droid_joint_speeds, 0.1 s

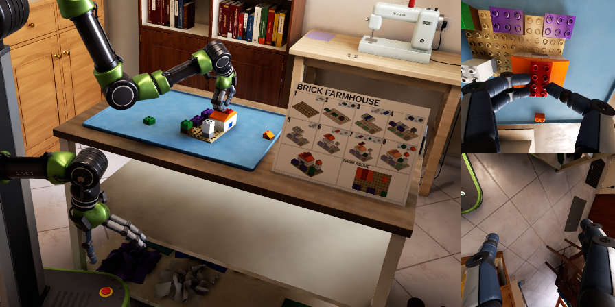R joints 1 -33 129 0 -105 0, 308 -227 2, 52 -2 -86, 86 -3 52, 126, tips 0 -75 146, 12 74 147, -12 74 147. L joints 27 14 98 -24 -79 -145, 518 500 82, 0 2 -100, 42 91 2, 22, tips 0 20 128, 12 -19 130, -12 -19 130. Torso joints 604. Base. Camera 586 -1149 817, -2 87 -49, 100 6 7

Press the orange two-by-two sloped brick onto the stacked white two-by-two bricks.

[0.00, 0.00, 0.00, 0.00, 0.00, 0.00, 0.00, 0.000, 0.000, 0.000, 0.000, 0.000, 0.000, 0.000, 0.000, 0.000, 0.00, 0.06, 0.09, 0.01, -0.14, -0.06, 0.76, 0.000, 0.000, 0.000, 0.000, 0.000, 0.000, 0.000, 0.000, 0.000, 0.000, 0.000, 0.000, 0.00]
